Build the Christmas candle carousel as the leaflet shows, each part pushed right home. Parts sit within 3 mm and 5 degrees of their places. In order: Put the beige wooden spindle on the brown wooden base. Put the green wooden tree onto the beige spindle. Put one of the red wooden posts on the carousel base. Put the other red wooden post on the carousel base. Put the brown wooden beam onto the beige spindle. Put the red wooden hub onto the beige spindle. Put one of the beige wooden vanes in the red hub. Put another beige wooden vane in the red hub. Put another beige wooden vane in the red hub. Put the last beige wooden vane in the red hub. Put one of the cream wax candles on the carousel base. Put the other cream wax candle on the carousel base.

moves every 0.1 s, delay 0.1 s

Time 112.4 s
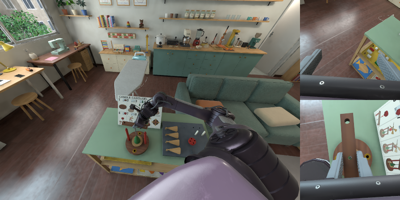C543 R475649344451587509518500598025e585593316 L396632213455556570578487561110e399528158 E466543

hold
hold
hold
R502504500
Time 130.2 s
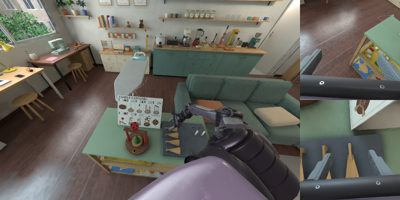C543 R547697375450587504508500600072e591590313 L395632212455556570578487561110e398528159 E466543

R497509500500500500460
R493517500500500500460e481508508
R491520500500500500460e477509510
R491519501501500500460e475510509
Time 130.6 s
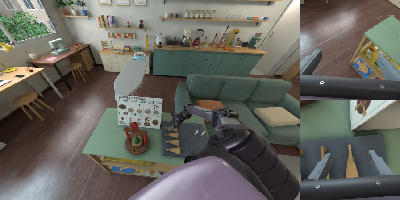C543 R544702375450587503508500600060e586592315 L395632213455556570578487561110e398528159 E466543

R491519500501500500471e474510508
R492517500e475509508
R496510500e482506506
Re491503504
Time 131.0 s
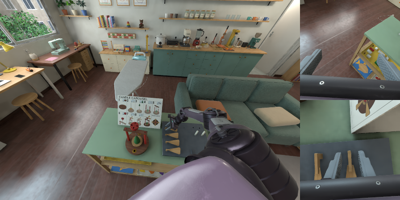C543 R540709375450587504507500600023e579596317 L395632212455556570578487561110e398528158 E466543

hold
hold
hold
hold
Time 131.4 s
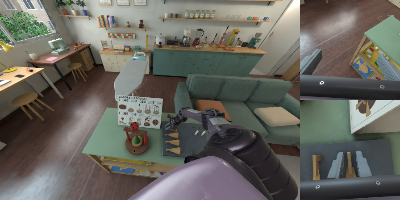C543 R540709376450587504508500600023e579596317 L395632212455556570578487561110e398528158 E466543

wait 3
R501501498
hold
R501501499
hold
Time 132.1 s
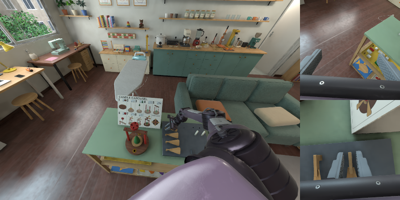C543 R540709375450587504508500600023e579596316 L395632213455556570578487561110e398528159 E466543

hold
R501501499500500500476
hold
hold
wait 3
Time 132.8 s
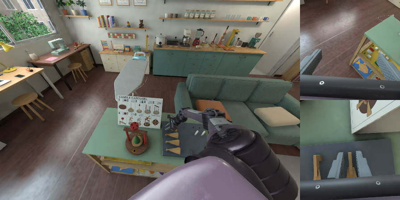C543 R540709375450587504508500600010e580596316 L395632213455556570578487561110e398528158 E466543

hold
hold
R501496500
R501487500
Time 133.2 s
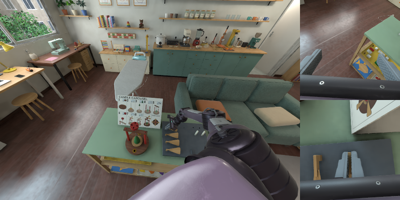C543 R540709375451587504508500600005e580595316 L395632212455556570578487561110e398528158 E466543

R501476499e518482503
R501467499e522475503
R501460498
R498453499499502501500
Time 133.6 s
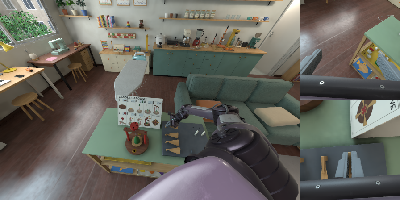C543 R540695375451587505508499600005e592584316 L395632212455556570578487561110e398528158 E466543

R494450500499504501500
R491449501500506500500
R489450501500507500500
R488450501500507501500
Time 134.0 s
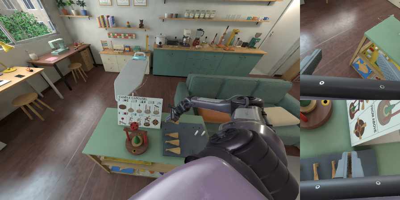C543 R535672376451587509516499599005e602570313 L395632213455556570578487561110e398528158 E466543

R487450501500508501500
R487450501500509500500
R485452500500510500500
R482453499499512500500
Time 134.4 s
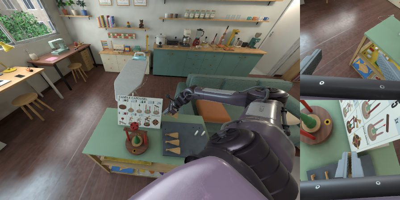C543 R528649376453587515530499595005e607558310 L395632213455556570578487561110e398528158 E466543

R479457496499514500500
R477463494500516500500
R476471492500518500500
R477478490500519500500
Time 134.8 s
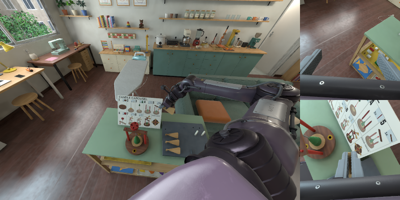C543 R517632374458587526552500586005e608556310 L395632213455556570578487561110e398528159 E466543

R477485489500518500500
R478490489500518500500
R478494488500519500500
R478498487500519500500
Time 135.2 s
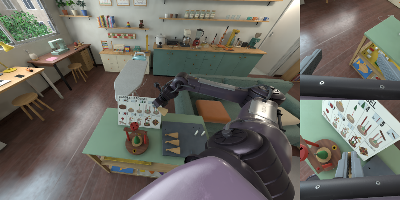C543 R506627369467587536574500568005e602563315 L395632213455556570578487561110e398528159 E466543

R478500486500518500500
R479502485500518500500e448528530
R480502486499517500500e447517530
R482501488500515500500e450499530
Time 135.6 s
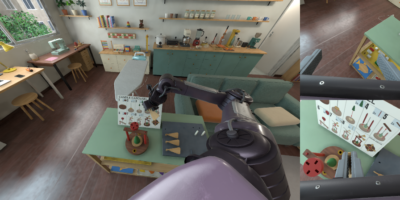C543 R496626363478587543589500546005e588572324 L395632213455556570578487561110e399528159 E466543

R485503488500514500500e451482529
R486503487500514500500e448469528
R485503486499515501500e443462525
R484503485499516500500e435458522
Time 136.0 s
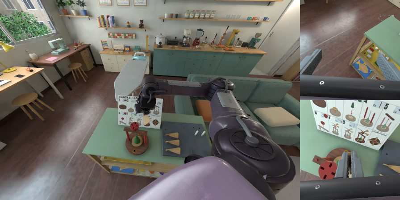C543 R488627357487587547597500526005e573559334 L396632213455556570578487561110e399528158 E466543

R483504482499517500500e426458515
R483506479500518500500e423462507
R484509475500519500500e420468498
R486512472500518500500e424480492
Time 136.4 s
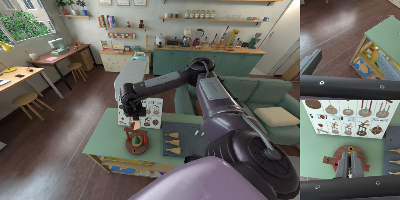C543 R479630348500588548600500500005e547542337 L396632213455556570578487561110e399528158 E466543

R489515473500516500500e432492488
R492518478499513500500e444497487
R496521487499508500500e457501488
R500519494e468503490
